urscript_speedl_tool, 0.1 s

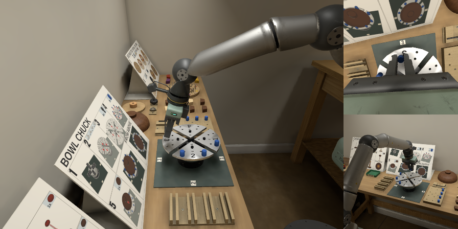R -23 422 614, -26 97 2, 9 1 100, 15. Base. Camera 556, -1 50 87, 100 2 0

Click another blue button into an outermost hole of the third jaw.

speedl(in_tool([-0.013, -0.044, 0.035, 0.01, -0.01, -0.07]), a=5)
rq_move(255)
set_base([0.000, 0.000, 0.00])
